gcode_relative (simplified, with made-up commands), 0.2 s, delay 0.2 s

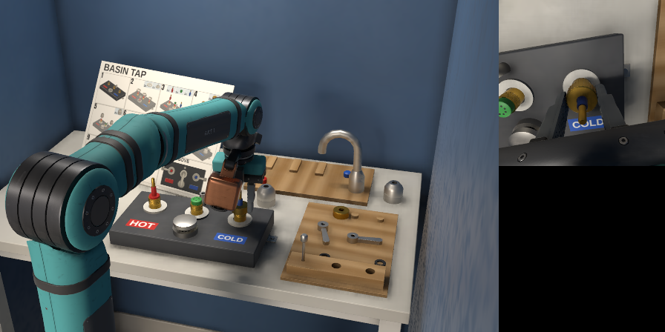R 603 -66 81, 0 0 -100, 11 -99 0, 37. Camera -547 -460 837, 84 27 -47, 31 -95 0

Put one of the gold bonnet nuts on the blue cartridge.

G91 G1 X-0.3 Y-0.3 Z-0.1 A0.1 B0.2 C-0.4 S51.8
